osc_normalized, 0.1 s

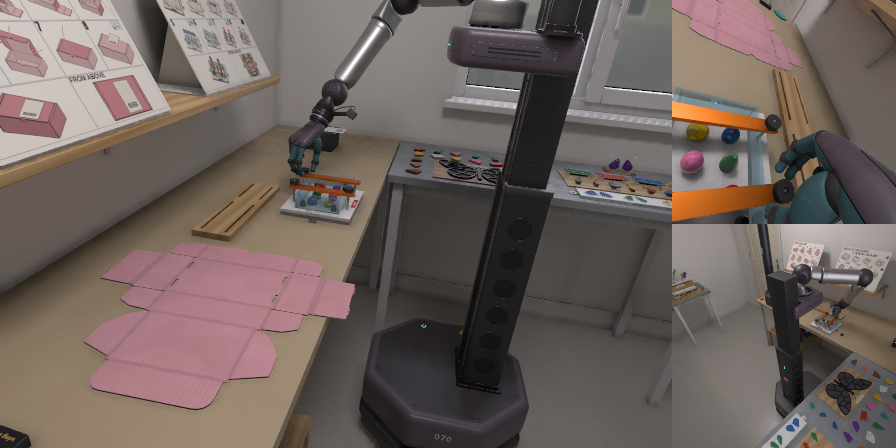R 503 10 863, -1 -1 -100, 56 83 -2, 34, tips 15 22 124, 24 71 125, 6 71 125, -10 40 66, -21 39 60. Base. Camera 188 1274 1294, 15 -90 -42, -98 -20 7

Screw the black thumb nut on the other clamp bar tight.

[0.002, -0.003, 0.000, 0.001, -0.007, 0.319, 0.28, 0.000, 0.000, 0.000, 0.000, 0.000, 0.000, 0.000, 0.000, 0.000, 0.000, 0.000, 0.000, 0.000, 0.000, 0.000, 0.000, 0.000, 0.000]
